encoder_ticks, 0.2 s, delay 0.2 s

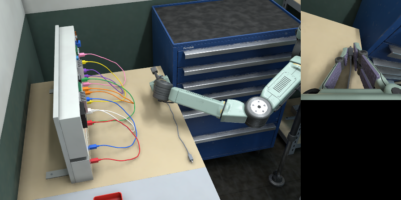R joints -50 70 77 75 53 70 51, 836 -80 24, 8 -90 -44, -92 -23 31, 12. Torso joints 598. Base. Camera 814 1185 914, 4 -78 -62, -100 -3 -3
1478,2850,2926,2901,2653,2845,2630,12,598,0,0,2048

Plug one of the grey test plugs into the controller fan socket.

1423,2904,2910,2942,2644,2806,2550,0,598,0,0,2048
